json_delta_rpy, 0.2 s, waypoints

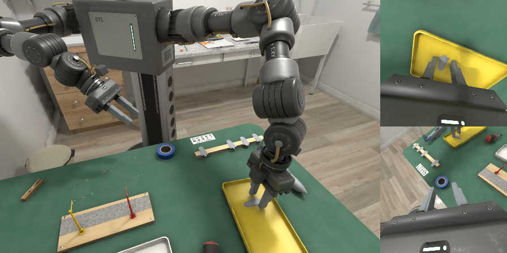R 429 221 154, -8 76 -64, 99 12 1, 40. L 499 627 24, 8 -8 -99, 78 63 1, 34. Camera 886 571 512, -76 -27 -59, -33 95 0

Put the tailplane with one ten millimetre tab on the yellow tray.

{"right": {"position": {"x": -0.7, "y": 0.4, "z": -0.2}, "rotation": {"roll": -0.1, "pitch": -0.1, "yaw": 0.5}}, "left": {"position": {"x": -20.2, "y": -17.9, "z": 66.6}, "rotation": {"roll": -0.2, "pitch": -0.3, "yaw": 0.0}}}
